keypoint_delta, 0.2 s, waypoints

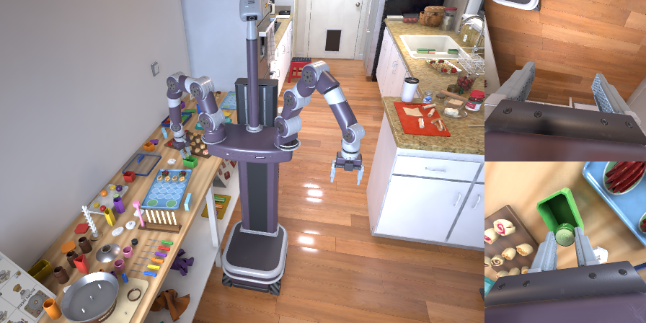R -390 1082 1620, 10 99 11, -69 15 -71, 31. L 390 860 1055, 0 100 0, 97 0 -23, 94. Base. Camera 1154, -3 58 82, 100 5 0

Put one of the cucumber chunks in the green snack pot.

R501506499496501497502500504 L500500500500500499500500499 B500500500
